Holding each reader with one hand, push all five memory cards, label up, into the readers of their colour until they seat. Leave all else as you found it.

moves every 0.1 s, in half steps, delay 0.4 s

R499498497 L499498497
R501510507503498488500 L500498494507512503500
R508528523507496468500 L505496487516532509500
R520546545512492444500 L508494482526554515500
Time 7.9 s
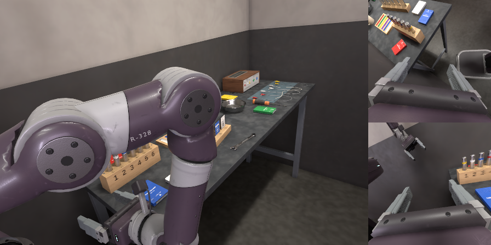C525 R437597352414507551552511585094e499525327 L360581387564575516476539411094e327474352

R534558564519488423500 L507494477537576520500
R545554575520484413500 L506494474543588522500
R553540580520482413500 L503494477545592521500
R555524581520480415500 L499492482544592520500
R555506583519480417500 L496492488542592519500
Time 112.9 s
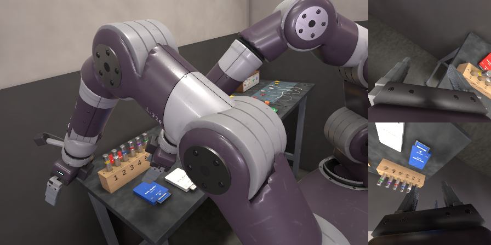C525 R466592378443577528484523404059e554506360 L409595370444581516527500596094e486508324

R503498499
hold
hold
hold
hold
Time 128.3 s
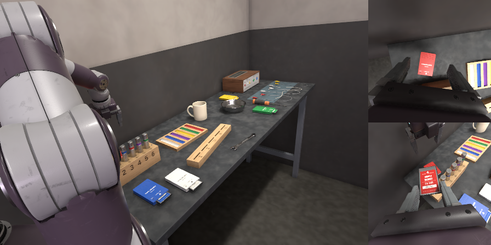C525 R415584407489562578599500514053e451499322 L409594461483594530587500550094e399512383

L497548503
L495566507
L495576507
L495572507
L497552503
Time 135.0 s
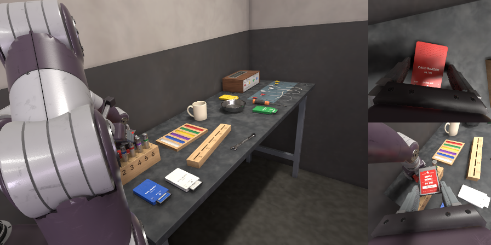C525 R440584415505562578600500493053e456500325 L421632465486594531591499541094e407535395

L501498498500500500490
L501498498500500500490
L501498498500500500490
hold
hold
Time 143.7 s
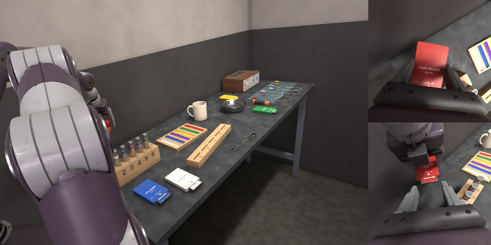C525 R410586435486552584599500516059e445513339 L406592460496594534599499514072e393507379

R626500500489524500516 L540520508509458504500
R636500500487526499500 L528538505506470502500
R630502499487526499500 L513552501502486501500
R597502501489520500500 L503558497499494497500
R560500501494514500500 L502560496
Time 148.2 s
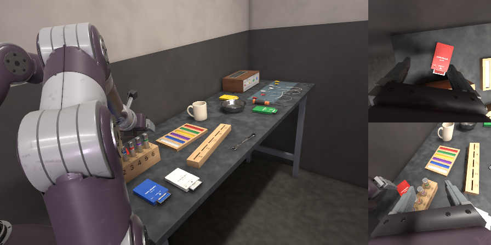C525 R452587437509563577599500488075e459506340 L406604449483594530586500551094e397509378

done
